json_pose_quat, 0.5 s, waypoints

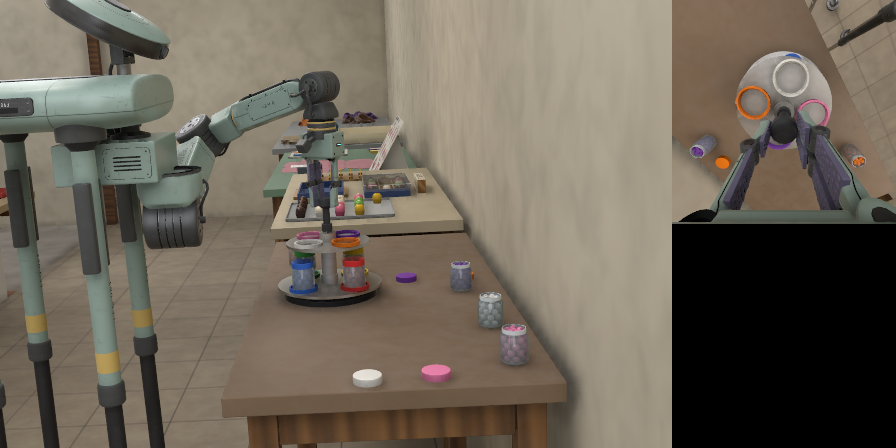R 534 166 221, 0 0 -100, -84 55 0, 32. Base. Camera 599 -1694 539, -2 98 -20, 100 1 -5
{"arm": {"position": [0.534, 0.166, 0.221], "rotation": [0.001, -0.474, 0.880, 0.002], "gripper": 0.032}, "base": [0.000, 0.000, 0.000]}

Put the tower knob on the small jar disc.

{"arm": {"position": [0.534, 0.166, 0.219], "rotation": [0.003, 0.064, 0.998, 0.001], "gripper": 0.001}}
